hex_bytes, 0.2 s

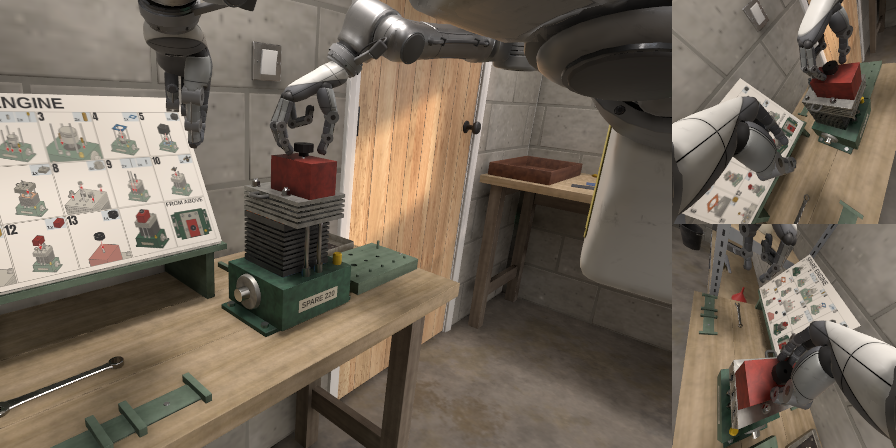R -48 100 782, 1 100 1, -99 2 -14, 42, tips 14 22 134, 26 80 135, 7 80 136, -11 43 66. L -186 71 609, 0 100 0, 20 0 -98, 11, tips 15 -31 134, 17 -70 136, 7 -47 80, -11 -44 71. Base. Camera 422, 2 29 96, 100 -6 0

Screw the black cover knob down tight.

7F58068048237F336F969800800800800800800800800800801800824800800800800800800E30800800800800800800800800800800800800800800800
